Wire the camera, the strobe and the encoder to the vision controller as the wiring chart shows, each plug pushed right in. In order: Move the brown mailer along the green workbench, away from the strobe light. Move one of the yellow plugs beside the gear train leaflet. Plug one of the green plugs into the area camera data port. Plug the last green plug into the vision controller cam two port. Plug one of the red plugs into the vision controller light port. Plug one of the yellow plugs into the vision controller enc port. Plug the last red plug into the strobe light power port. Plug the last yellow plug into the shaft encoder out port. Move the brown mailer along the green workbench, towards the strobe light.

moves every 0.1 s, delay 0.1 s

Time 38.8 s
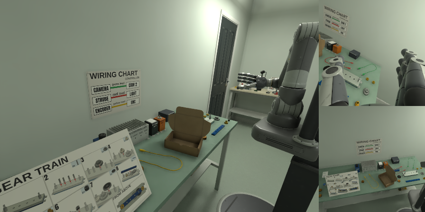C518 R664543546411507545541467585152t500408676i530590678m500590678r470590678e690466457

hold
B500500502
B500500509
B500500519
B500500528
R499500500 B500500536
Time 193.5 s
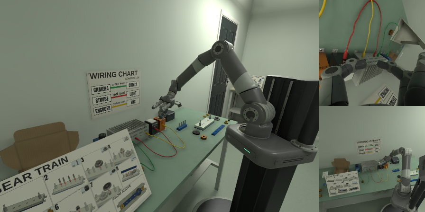C518 R503600486458572444485434427026t500475657i530624657m500524660r470622659e590488474

R460493462508491508500r500501499
R460494461508491509500
R461495462509491508500
R461495462509491508500e487502491
R460495461509490508500e489505498
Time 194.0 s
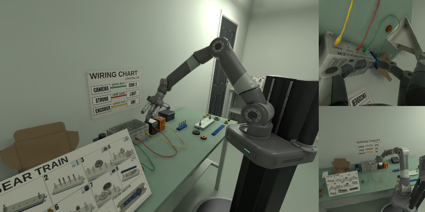C518 R479596462458574448511448416026t500475658i530624657m500524660r470625657e582487465

R460495462509490508500e487507499
R460495463509491508500
R459496462509491508500
R459497462509490508500
R459498463509490508500
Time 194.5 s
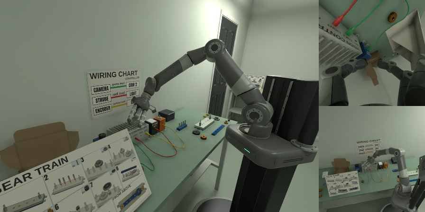C518 R457594440456576452535465413026t500475658i530624657m500524660r470625657e571492461

R458499464509491508500
R458500463509491507500
R458501463509490507500
R457502465509490507500
R458503465509491507500
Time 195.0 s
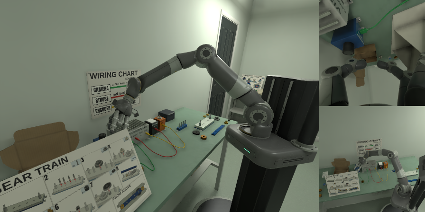C518 R435594420455578456555486418026t500475658i530624657m500524660r470625657e555502450

R459506463508492506500
R461509462507494505500
R465515462504496504500
R469519463502498502500
R476519469
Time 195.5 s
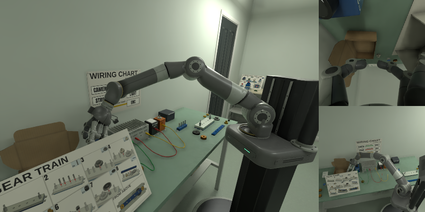C518 R414599398454579459566499425026t500475658i530624657m500524660r470625657e539520434

R483515477
R491508488
hold
hold
hold
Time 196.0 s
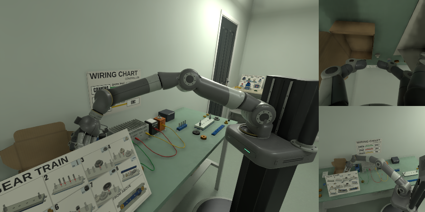C518 R408604390454579460566500425026t500475658i530624657m500524660r470625657e535527429

hold
hold
Rt500497503i500499501m500503502r500498501
Rt500484513i500491507m500516512r500491507
Rt500461521i500479515m500541520r500479515
Rt500445517i500476516m500552516r500472518
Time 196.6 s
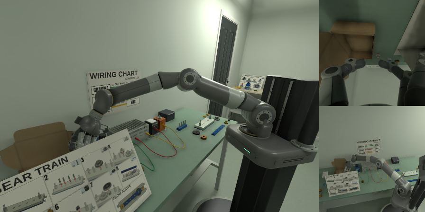C518 R408604390454579460566500425055t500461670i530616664m500540673r470616663e535527429

Rt500450508i500476514m500546507r500474515
Rt500467499i500483508
Rt500483496m500512498
Rt500492497m500507498
R500500500r500499500
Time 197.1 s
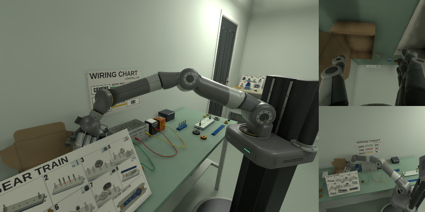C518 R408604390454579460566500425152t500410677i530591678m500587679r470591678e535527429

R499505498t500506499i500491500m500494499r500491500
R497514496t500512500i500487501m500489500r500488500
R494523493i500488500m500489500r500489500
R492530491t500509499i500489499m500490499r500490499
R492531490t500507499i500490499m500490499r500490499
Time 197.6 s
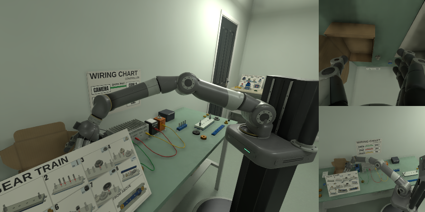C518 R406613387454579460566500425132t500420676i530576678m500576679r470577679e533534427

R493528492t500507500i500489500m500489500r500489500
R495524495t500507500i500488500m500488500r500488500
R496521496t500507500i500487500m500488500r500488500
R496519496500500501500t500508500i500488500m500488500r500488500
R496518496t500509500i500488500m500488500r500488500
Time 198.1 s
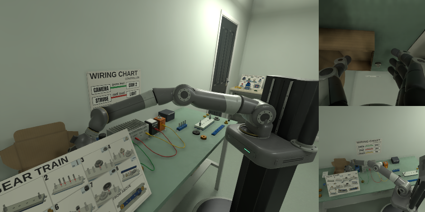C518 R403626384454579460566500425105t500430676i530558678m500558678r470559678e530547424

R497513498t500509500i500488500m500488500r500488500
R498506499t500510500i500488500m500488500r500488500
Rt500510500i500488500m500488500r500488500
Rt500511500i500488500m500488500r500488500
Rt500511500i500488500m500488500r500488500
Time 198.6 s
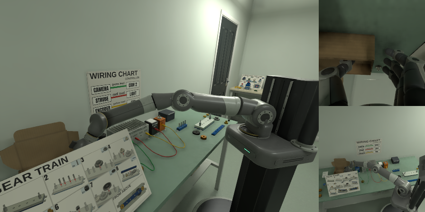C518 R402630383453579460566500425074t500443676i530540678m500541678r470541678e529551423

Rt500511500i500488500m500488500r500488500
Rt500511500i500495500m500495500r500495500
Rt500512500i500495500m500495500r500495500
Rt500512500r500497500
Rt500513500
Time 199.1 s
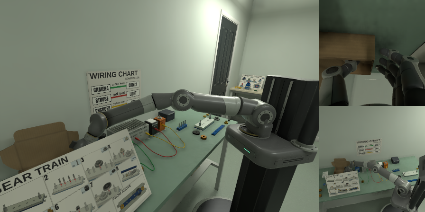C518 R402630383453579460566500425048t500459676i530529678m500530678r470530678e529550423

Rt500502499
Rt500506498i500496499m500496499r500495499
Rt500506500i500495500m500495500r500495500
Rt500505500r500495500
Rt500504500i500496500m500496500r500496500
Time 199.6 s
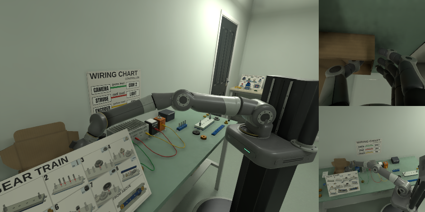C518 R402630383453579460566500425034t500468676i530525678m500525678r470525678e529550423

Rt500505500i500496500m500495500r500495500
Ri500496500m500495500r500495500
Rt500504500i500496500m500496500r500496500
Rt500504500i500496500m500495500r500495500
Rt500504500i500496500m500495500r500495500
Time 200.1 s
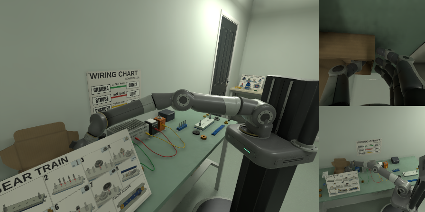C518 R402630383453579460566500425023t500473676i530519678m500519678r470519678e529550423

Rt500504500i500496500
Rt500504500i500496500m500495500r500495500
Rt500504500i500496500m500495500r500495500
Rt500504500i500496500m500495500r500495500
Rt500504500i500496500m500495500r500495500
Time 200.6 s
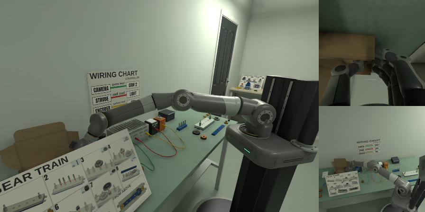C518 R402630383453579460566500425010t500479676i530514678m500512678r470512678e529550423

Rt500504500i500496500m500495500r500495500
Rt500504500i500496500m500496500
Rt500504500i500496500m500497500
Rt500504500i500496500
Rt500501500i500499500
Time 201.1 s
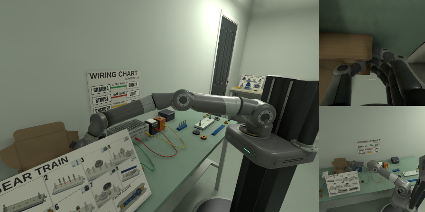C518 R402630383453579460566500425001t500484676i530508678m500508678r470508678e529550423

Rt500508497i500497499m500495498r500495498
Rt500515493i500493497m500491496r500491496
Rt500518491i500491496m500489495r500489495
hold
Rt500518492i500491496m500489496r500489496
Rm500489495
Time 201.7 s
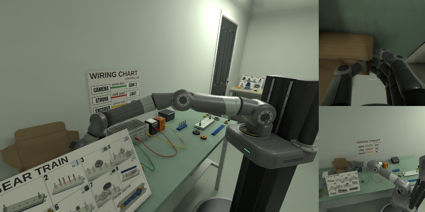C518 R402630383453579460566500425000t500485675i530507678m500506678r470506678e529551423

Rr500490496
hold
R500496501
R500484501
R500470500
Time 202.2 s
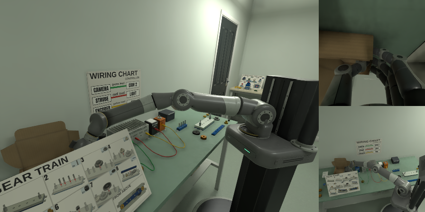C518 R402627383453579459566500425000t500485675i530507678m500506678r470505678e529549423

R500458500
R501450500
R504448503500501500500e507467496
R508451507500502499500e512463499
R516459515501505499500
